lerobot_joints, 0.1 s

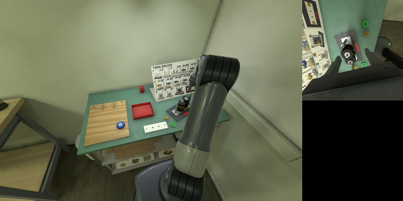R joints 36 43 61 0 75 35, 501 -321 1018, -1 0 -100, -94 -33 1, 76. Torso joints 516. Base. Head -16 46. Camera 19 130 1543, 67 -19 -72, -28 -96 0
{"j1.pos": 36.0, "j2.pos": 43.5, "j3.pos": 61.4, "j4.pos": -0.2, "j5.pos": 75.4, "j6.pos": 34.7, "grip.pos": 69, "t1.pos": 516.5, "forward.pos": 0.0, "left.pos": 0.0, "turn_left.pos": 0.0, "pan.pos": -16.0, "tilt.pos": 46.0}

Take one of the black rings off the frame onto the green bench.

{"j1.pos": 32.7, "j2.pos": 43.8, "j3.pos": 62.2, "j4.pos": 0.0, "j5.pos": 74.3, "j6.pos": 38.0, "grip.pos": 69, "t1.pos": 516.4, "forward.pos": 0.0, "left.pos": -0.1, "turn_left.pos": 0.0, "pan.pos": -16.1, "tilt.pos": 45.9}
